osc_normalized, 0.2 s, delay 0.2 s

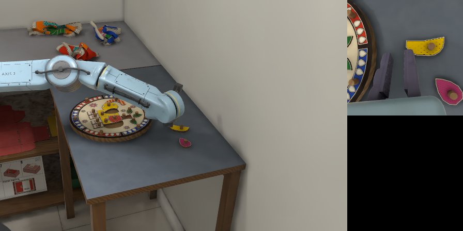R 783 -162 63, 34 67 -66, 89 -46 0, 18. Base. Camera 292 -1278 831, 35 77 -53, 92 -38 6

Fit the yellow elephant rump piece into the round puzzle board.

[0.090, -0.022, -0.019, -0.005, -0.006, -0.172, 0.49, 0.000, 0.000, 0.000]
